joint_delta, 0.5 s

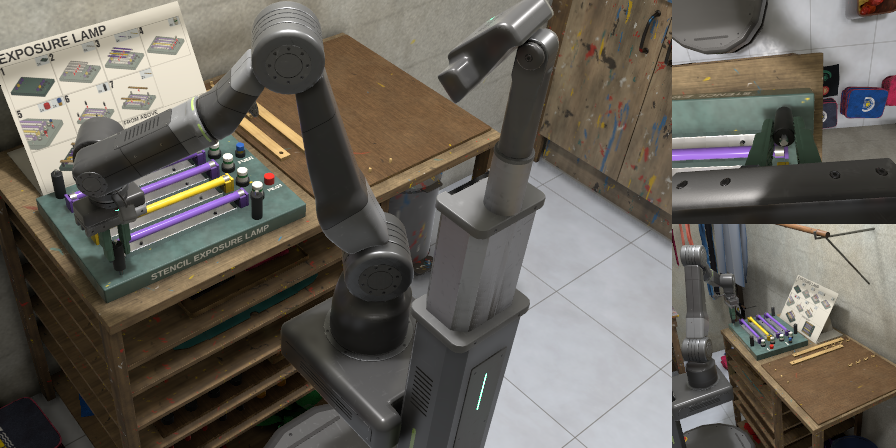R joints -55 28 90 0 62 55, 369 335 98, 0 0 -100, 0 100 0, 20. Torso joints 354. Base. Camera -704 769 1135, 57 -50 -65, -63 -78 5

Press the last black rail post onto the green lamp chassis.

R501510512500478499480 B500500500
